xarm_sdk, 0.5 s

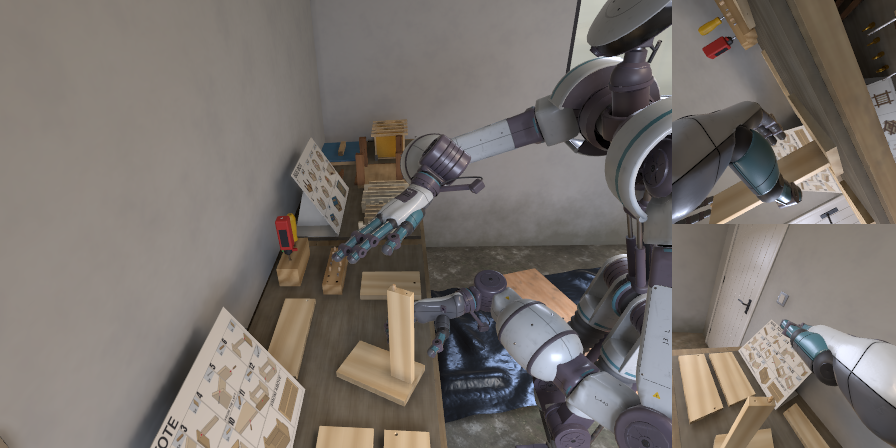R 548 236 1178, 19 29 -94, 74 58 33, 35, tips 73 128 92, 38 177 119, 6 190 126. L 510 201 921, 45 89 -9, -89 46 3, 86, tips 21 -5 153, 30 -111 155, 6 -111 155. Base. Camera 531 980 1704, 15 -86 -49, -99 -12 -9
right.set_servo_cartesian([548.0, 236.4, 1178.0, 160.5, -6.3, 130.3])
right.set_gripper_position(250)
right.move_thumb(73.0, 128.0, 91.6)
right.move_index(37.8, 177.3, 119.5)
right.move_middle(6.4, 189.7, 126.0)
left.set_servo_cartesian([510.2, 200.5, 921.1, 161.3, 84.4, -135.7])
left.set_gripper_position(612)
left.move_thumb(21.2, -4.9, 153.2)
left.move_index(29.7, -110.8, 154.8)
left.move_middle(5.7, -111.2, 154.9)
base.move(0.0, 0.0, 0.0)

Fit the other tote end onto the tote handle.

right.set_servo_cartesian([548.0, 236.2, 1178.1, 160.4, -6.3, 130.3])
right.set_gripper_position(248)
right.move_thumb(72.5, 128.3, 91.5)
right.move_index(38.1, 177.0, 119.6)
right.move_middle(6.2, 189.6, 125.3)
left.set_servo_cartesian([498.3, 176.4, 924.1, 161.0, 84.5, -135.9])
left.set_gripper_position(611)
left.move_thumb(21.4, -4.7, 153.2)
left.move_index(29.8, -111.3, 154.9)
left.move_middle(5.7, -110.9, 154.1)
